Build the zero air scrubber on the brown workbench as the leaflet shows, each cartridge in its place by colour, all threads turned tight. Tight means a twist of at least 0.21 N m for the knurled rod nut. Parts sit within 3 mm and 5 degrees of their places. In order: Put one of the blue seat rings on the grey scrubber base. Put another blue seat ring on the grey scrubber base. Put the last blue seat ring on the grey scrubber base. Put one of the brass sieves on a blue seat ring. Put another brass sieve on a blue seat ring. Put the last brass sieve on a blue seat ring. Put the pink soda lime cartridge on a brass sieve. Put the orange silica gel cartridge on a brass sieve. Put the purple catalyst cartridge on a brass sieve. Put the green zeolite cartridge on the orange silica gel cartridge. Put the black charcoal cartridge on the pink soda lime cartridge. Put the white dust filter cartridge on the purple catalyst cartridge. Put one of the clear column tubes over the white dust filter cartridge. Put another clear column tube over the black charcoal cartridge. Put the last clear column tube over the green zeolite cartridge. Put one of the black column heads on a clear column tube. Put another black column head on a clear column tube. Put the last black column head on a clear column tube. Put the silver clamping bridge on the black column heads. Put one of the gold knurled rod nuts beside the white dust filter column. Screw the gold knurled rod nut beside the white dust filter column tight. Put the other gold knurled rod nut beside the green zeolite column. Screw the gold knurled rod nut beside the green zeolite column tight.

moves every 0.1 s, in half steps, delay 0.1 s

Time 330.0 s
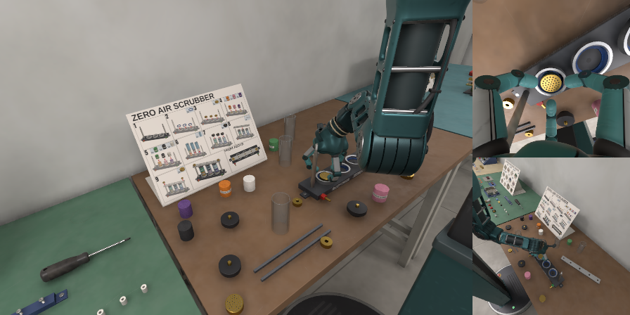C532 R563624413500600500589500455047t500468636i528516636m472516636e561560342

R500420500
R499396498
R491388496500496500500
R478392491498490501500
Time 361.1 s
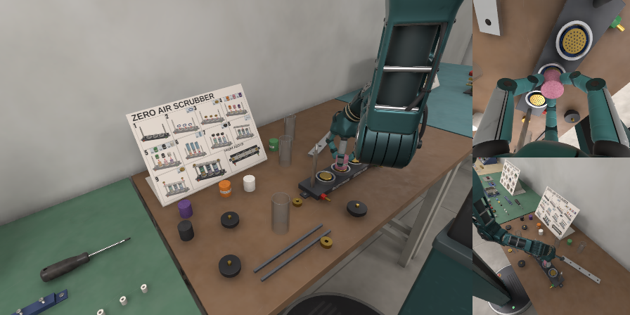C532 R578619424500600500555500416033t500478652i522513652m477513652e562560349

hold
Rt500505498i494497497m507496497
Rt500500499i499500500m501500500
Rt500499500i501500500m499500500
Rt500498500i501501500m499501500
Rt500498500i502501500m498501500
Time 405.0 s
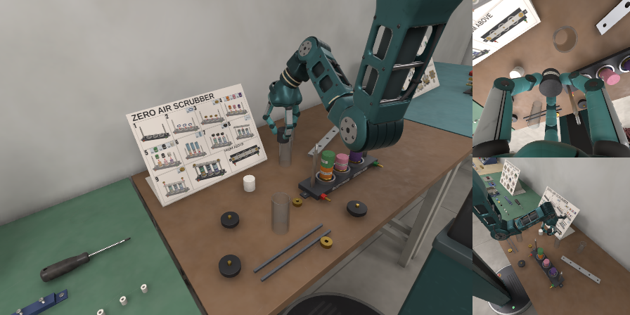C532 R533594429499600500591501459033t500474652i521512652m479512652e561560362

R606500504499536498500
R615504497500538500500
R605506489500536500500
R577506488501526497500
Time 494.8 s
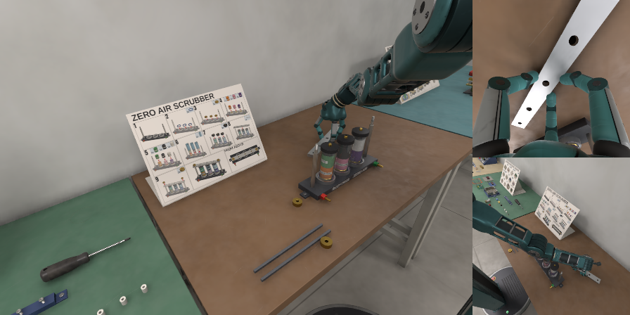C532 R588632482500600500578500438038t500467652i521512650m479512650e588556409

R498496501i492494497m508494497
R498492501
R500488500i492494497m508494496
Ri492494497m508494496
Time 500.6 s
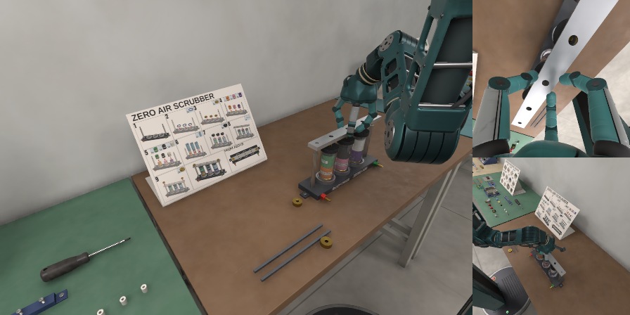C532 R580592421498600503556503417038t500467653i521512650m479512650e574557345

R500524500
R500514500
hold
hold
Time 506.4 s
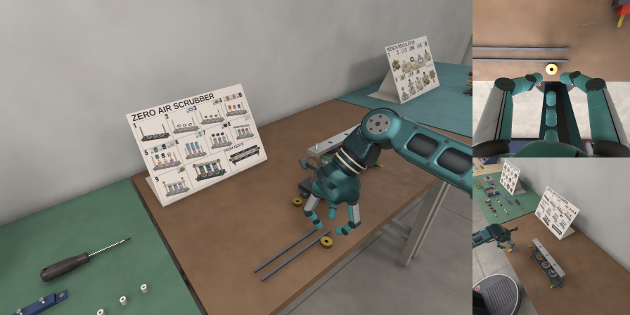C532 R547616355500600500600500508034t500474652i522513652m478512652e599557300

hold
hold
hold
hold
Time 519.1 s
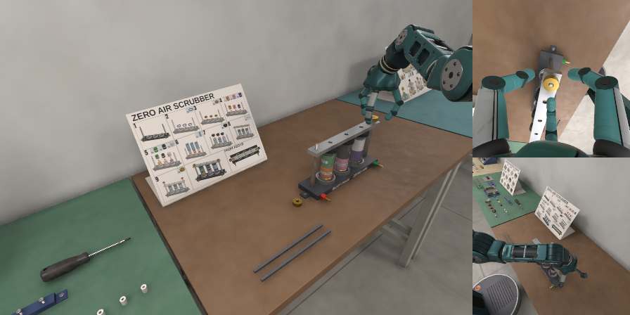C532 R607592443500600500532500405064t500460652i535520652m465520652e603538360

hold
R505500484
R510498470
R510500470
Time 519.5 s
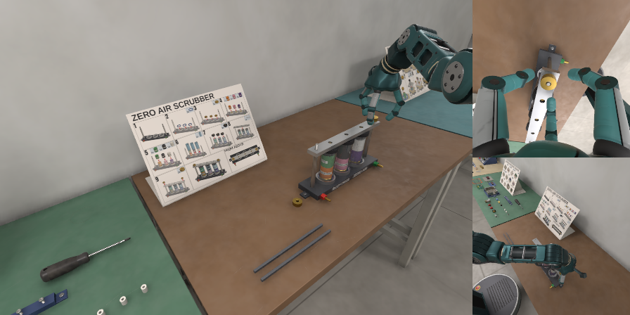C532 R608592439500600500533500406064t500460652i535520652m465520652e603540358

R510500479
R513500491
R521502496
R524502494t500504500m500500501
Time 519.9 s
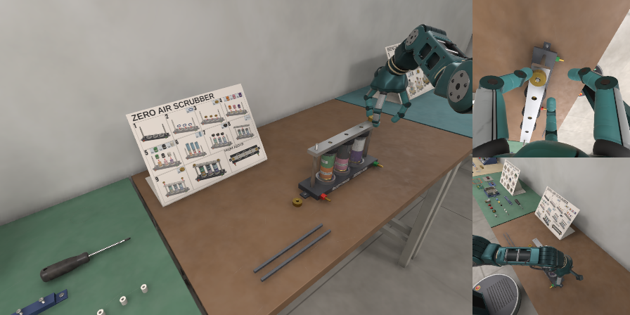C532 R610592437500600500533500406066t500456653i535520652m465520652e604541355

R524500485t500505500
R518500477t500506499
R511500474t500507499
R502500472t500508499
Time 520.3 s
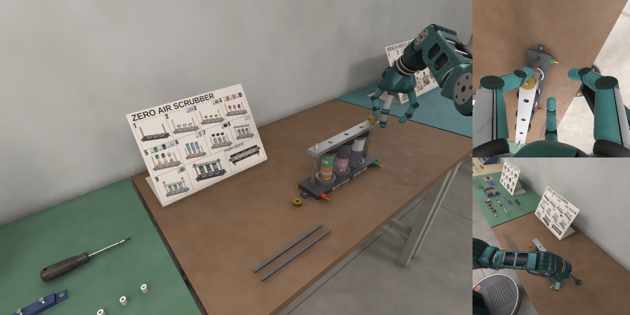C532 R614592434500600500533500405066t500456653i535520652m465520653e606542354

R491500473t500507499
R482500478
R476502483t500502500
R476500492t500498501
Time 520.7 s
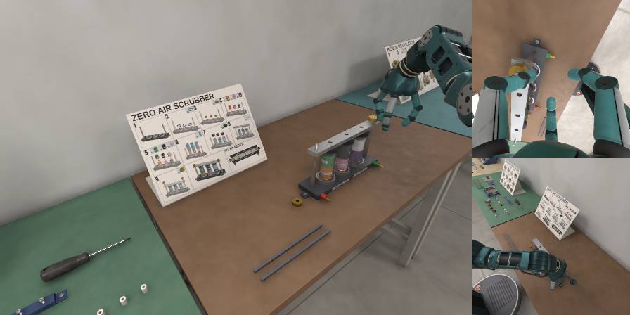C532 R613592429500600500533500405061t500464652i535520652m465520653e605545349

R477502498t500496501
R479500506t500495500
R480500513t500494500
R483498520
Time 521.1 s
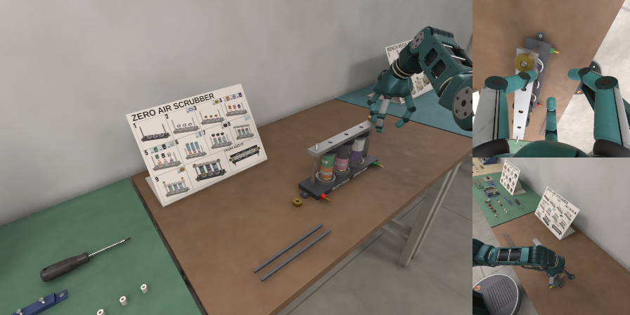C532 R608592429500600500533500406061t500464652i535520652m465520653e603546348

R489498526t500492501
R499500530t500492502
R510500529t500492502
R519500524t500494501
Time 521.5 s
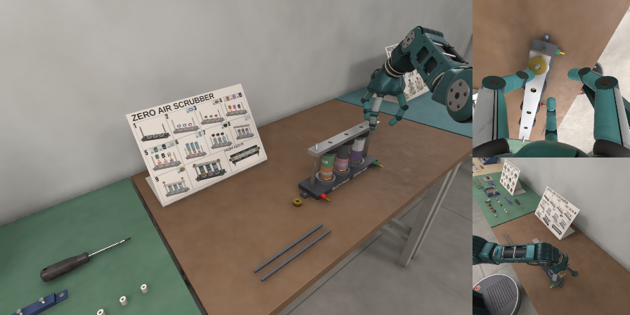C532 R605592433500600500533500406065t500459653i535520652m465520653e602544352

R525500519
R525500510t500501500
R523498502t500503500
R521498494t500504500
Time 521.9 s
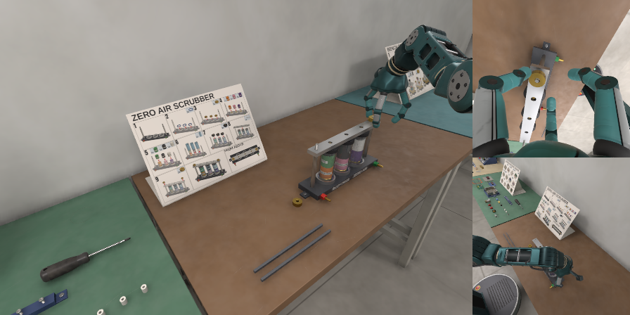C532 R610592437500600500533500406068t500454653i535520652m465520653e604541356

R519500488t500504499
R515502481t500505499
R512502476t500507499
R503500471t500508499
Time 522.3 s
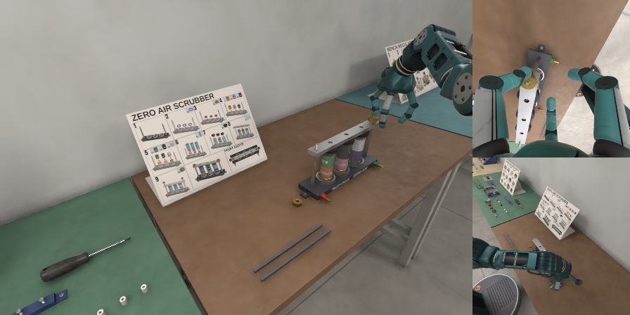C532 R614592435500600500533500405068t500454653i535520652m465520653e606542354

R492500471t500508499
R483500475t500506499
R475502481
R473500491t500499500
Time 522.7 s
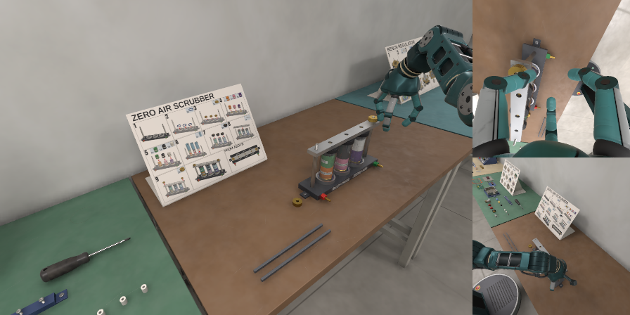C532 R613592429500600500532500405062t500463652i535520652m465520653e605545349

R476502497t500497500
R477500507t500496501
R478500514t500495501
R486498521t500494501
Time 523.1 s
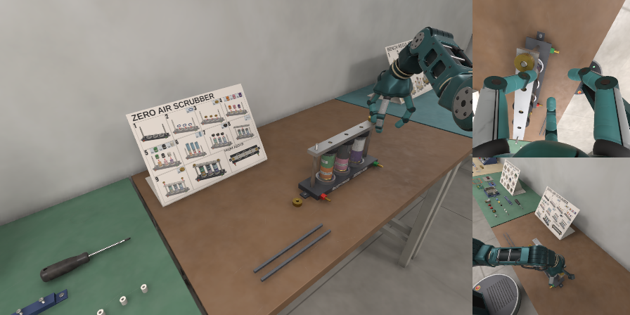C532 R607592429500600500533500406061t500464652i535520652m465520653e603546348

R490498525t500493501
R499498530t500492502
R508500529t500492502
R519500524t500493501
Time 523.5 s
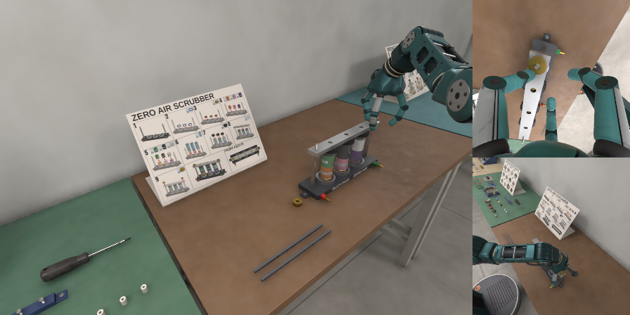C532 R605592433500600500533500406064t500460653i535520652m465520653e602544352

R527500518t500497500
R527500509
R523498502t500503499
R520498494t500504499
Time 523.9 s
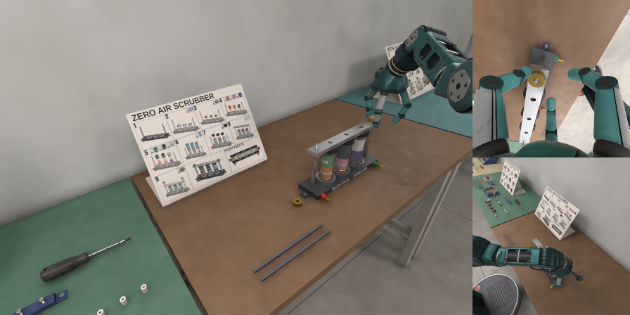C532 R610592437500600500533500406068t500454653i535520652m465520653e604541355

R519500488t500505499
R515502481
R512502476t500507499
R503502471t500508499
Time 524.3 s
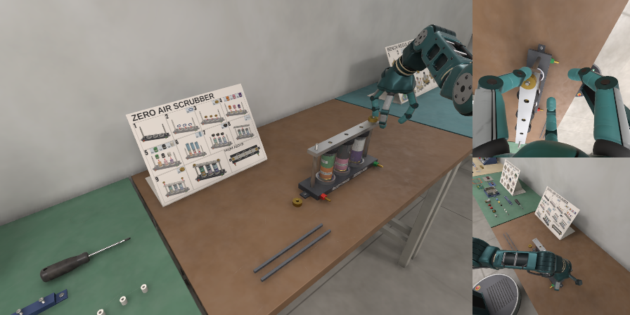C532 R614592435500600500533500405068t500454653i535520652m465520653e606542354

R492500471t500508499
R483500475t500506500
R475502481t500503500
R472500490t500500501
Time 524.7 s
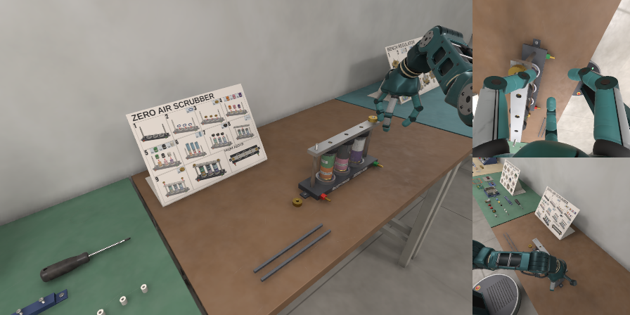C532 R613592429500600500532500405062t500463652i535520652m465520653e605545349

R474500498t500497500
R477500507t500496500
R480500513t500495500
R486500521t500494501
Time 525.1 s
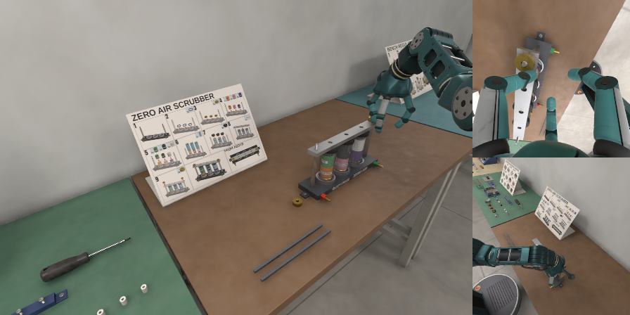C532 R607592429500600500533500406061t500464652i535520652m465520653e602546348

R490498525t500493501
R499498530t500492502
R510500529t500492501
R519500524t500493501
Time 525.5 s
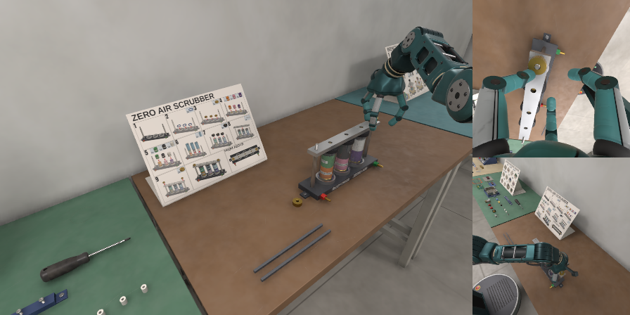C532 R605592434500600500533500406065t500458653i535520652m465520653e602543353

R523500519
R514500518t500501500
R498498519t500504500
R493500513t500504500
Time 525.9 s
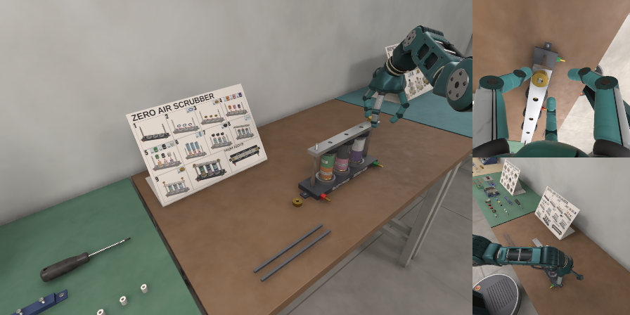C532 R608592439500600500533500406066t500456653i535520652m465520653e603540357

Rt500503500
R498500501
hold
hold
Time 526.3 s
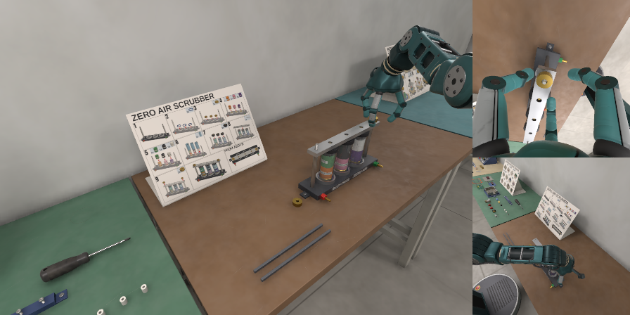C532 R608592439500600500533500406065t500459653i535520652m465520653e603540358

R505498488
R508498480
R513500486
R521500494t500502499
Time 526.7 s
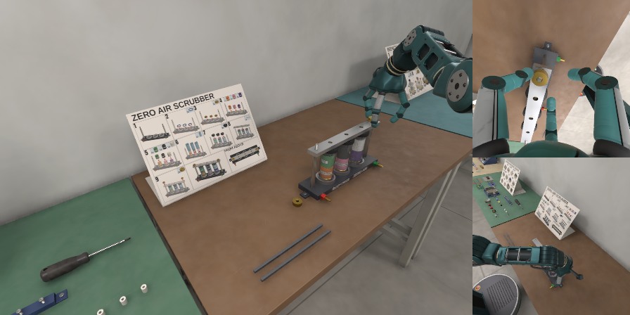C532 R609592437500600500533500406066t500456653i535520652m465520653e603541356

R526500493t500505499
R525502487t500506499
R519502479t500507499
R511500474t500508499
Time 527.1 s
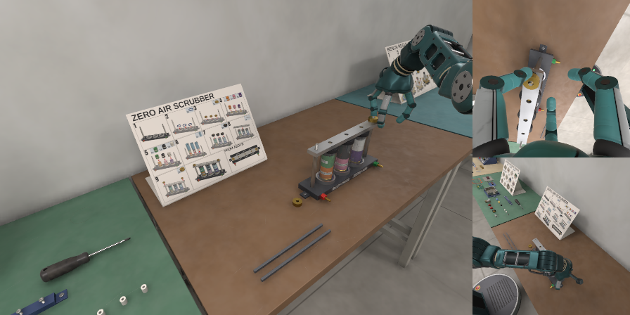C532 R613592436500600500533500406067t500456653i535520652m465520653e605542355

R501500470t500508498
R490500471
R484500477
R477502482t500501500
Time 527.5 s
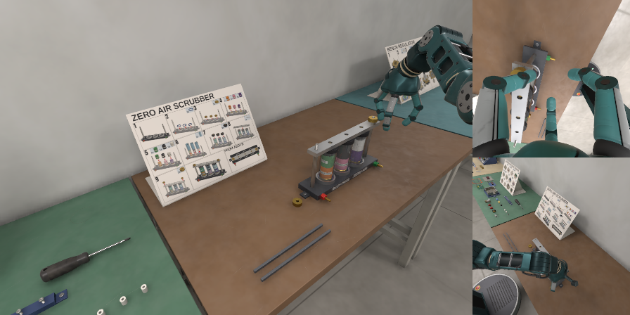C532 R614592430500600500532500405062t500463651i535520652m465520653e605544350

R476502492t500498501
R477502498t500496501
R479498506
R478498514t500495501
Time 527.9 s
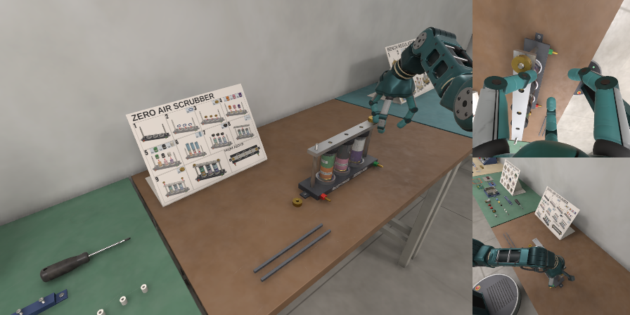C532 R609592428500600500533500406061t500464652i535520652m465520653e603546348

R483500520t500494501
R489500526t500493502
R499500530t500492502
R510500529t500492502
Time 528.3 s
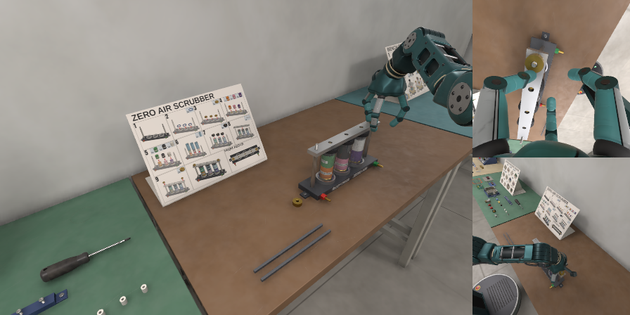C532 R605592432500600500533500406063t500462652i535520652m465520653e602545351

R519500524
R526500516t500498500
R526500507
R523498502t500502499
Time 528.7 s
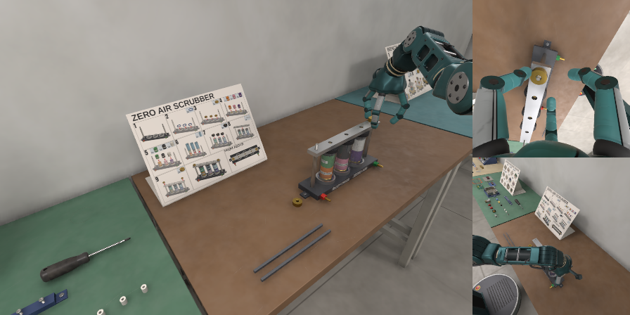C532 R609593437500600500533500406068t500454654i535520652m465520653e603542355

R522498495t500504499
R519500488t500505499
R515502481t500506499
R510502475t500507499
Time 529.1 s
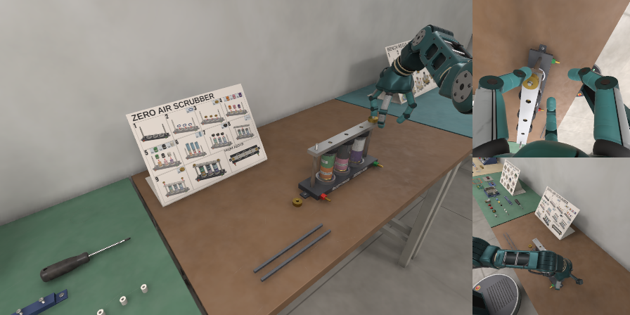C532 R614592435500600500533500405067t500456653i535520652m465520653e606542354

R500500473t500506499
R490500471t500506499
R483500475t500505499
R475502481
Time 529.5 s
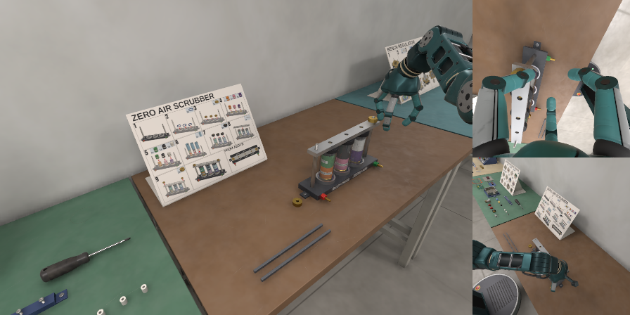C532 R614592430500600500532500405062t500463652i535520652m465520653e605545349

R473500491t500499500
R475500499t500497501
R477500507
R480500513t500495501
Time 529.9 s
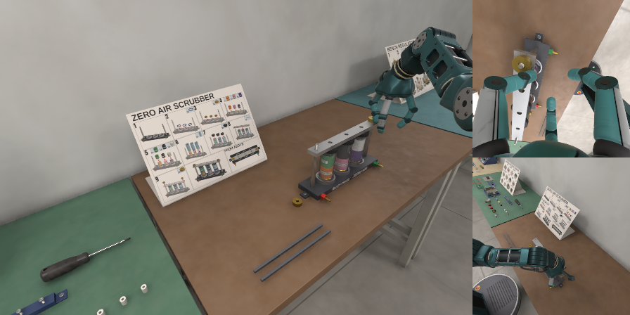C532 R609592429500600500533500405061t500465651i535520652m465520653e603546348

R483500520t500493502
R487500527t500492502
R498500530t500491502
R510500529t500491501
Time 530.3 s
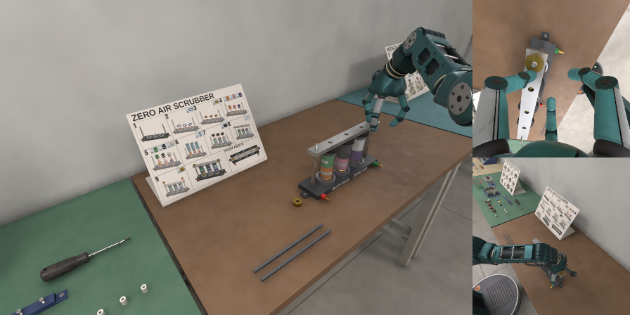C532 R605592432500600500533500406062t500462652i535520652m465520653e602545351

R519500524
R524500517t500497500
R524500508
R524498503t500502500
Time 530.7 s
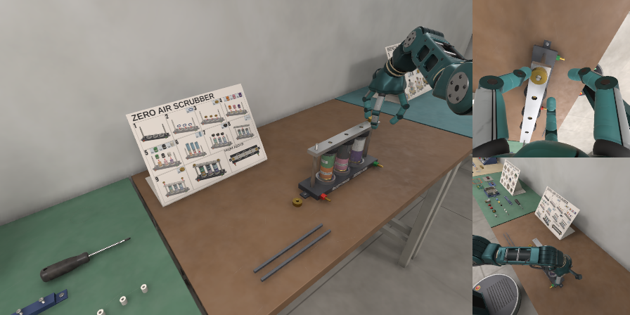C532 R609593437500600500533500406068t500454653i535520652m465520653e603542355

R522498495t500504500
R519500488t500505499
R515502481t500505499
R512502476t500507499
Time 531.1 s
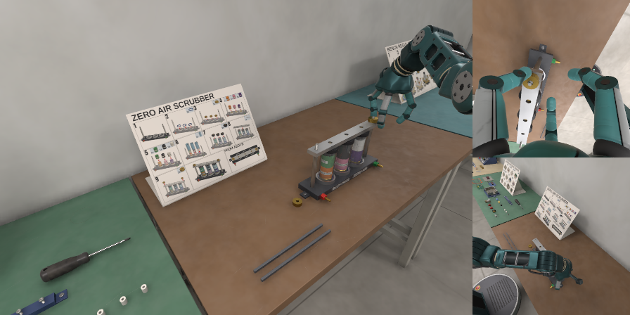C532 R613592436500600500533500406068t500454653i535520652m465520653e605542355

R503500471t500508499
R492500471t500508499
R481500476
R475502481
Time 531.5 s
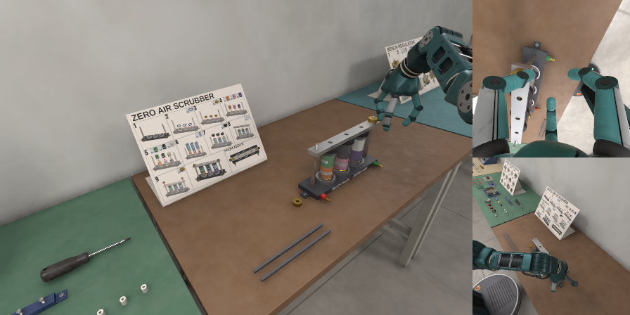C532 R614592430500600500532500405063t500462652i535520652m465520653e605544350

R473502491
R475500499t500498500
R476498506t500496501
R479500511
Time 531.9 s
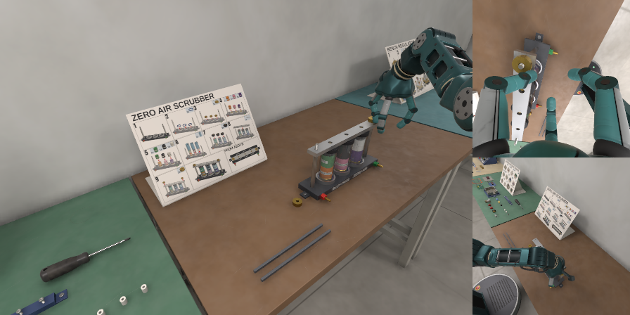C532 R609593429500600500533500406061t500465651i535520652m465520653e603546348

R483500520t500493501
R490500528t500492501
R499500530t500491502
R507500530t500492502
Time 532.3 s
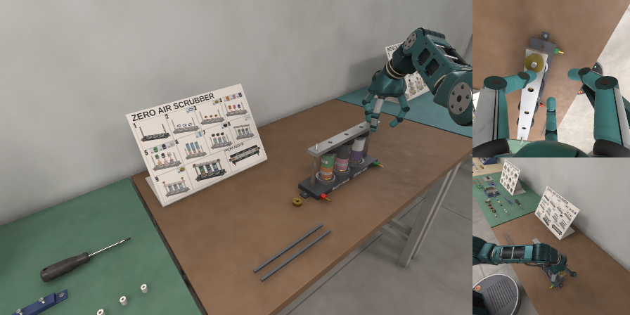C532 R605593432500600500533500406062t500462652i535520652m465520653e602545351

R501500524t500494501
R493500517
R490500507t500502499
Rt500504499
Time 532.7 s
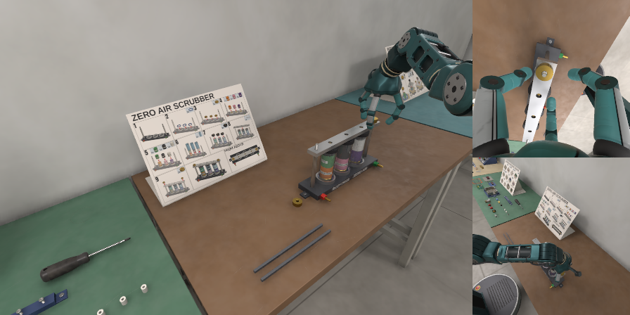C532 R605593437500600500533500406067t500455653i535520652m465520653e602542355

hold
Rt500502500
R502500499
R511500495t500501500
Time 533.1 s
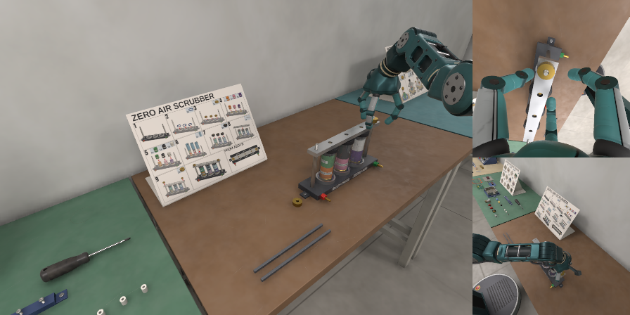C532 R604593437500600500533500406065t500459652i535520652m465520653e602542355

R518498491
R521498496
R521500505
R526502507
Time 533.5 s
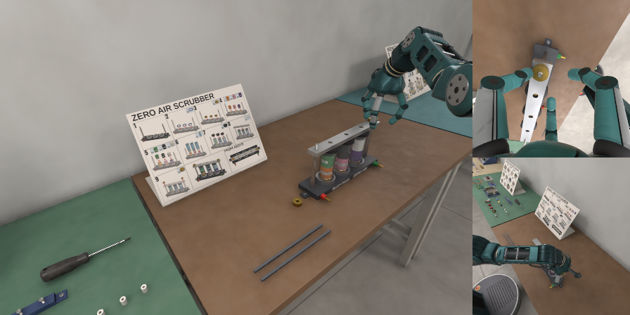C532 R607592436500600500533500406066t500456653i535520652m465520653e603542355

R529502503t500504499
R529500494t500505499
R525500487t500506499
R518500477t500507499
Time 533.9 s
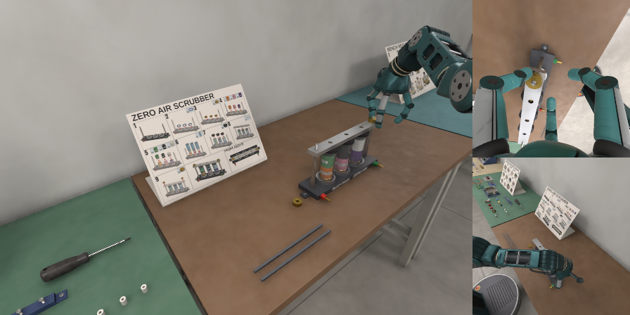C532 R612593437500600500533500406067t500456653i535520652m465520653e605541355

R510500472t500508499
R499500471
R491502473
R485502479
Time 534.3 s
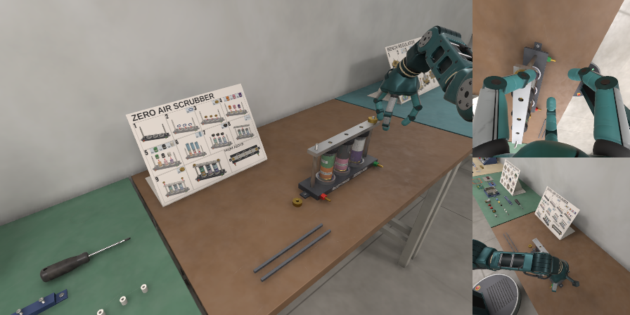C532 R615592432500600500532500405062t500463652i535520652m465520653e606544351

R479502481t500501500
R488500481t500497501
R501500479t500496501
R507500487
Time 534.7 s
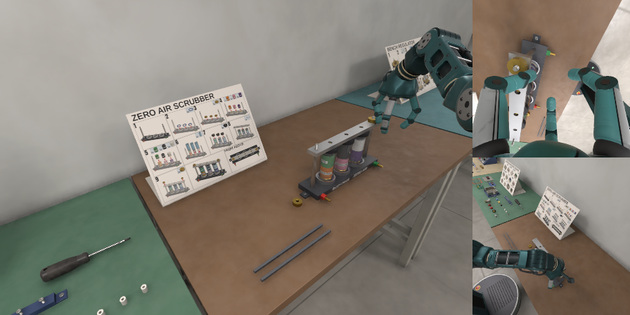C532 R612593427500600500533500406062t500462652i535520652m465520653e604546347

R504500495
hold
hold
R498486501t500503500i498499501m503498500
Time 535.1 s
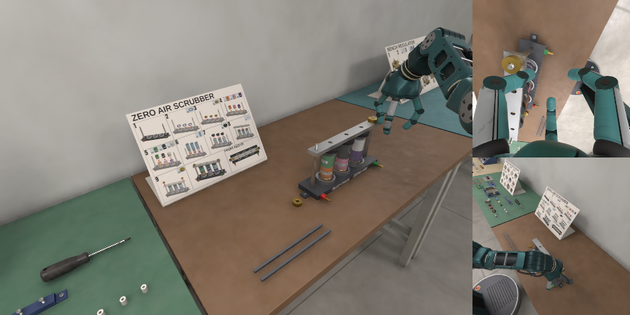C532 R612593426500600500533500406064t500460653i535520652m465520653e604547346

R500474500500496500500t500509500i493496501m508496500
R500476500500480500500t500513500i490494500m511494500
R499484503500462500500t500502500i495497500m504498500
R495492516500454500500t500508497i489494496m510494496
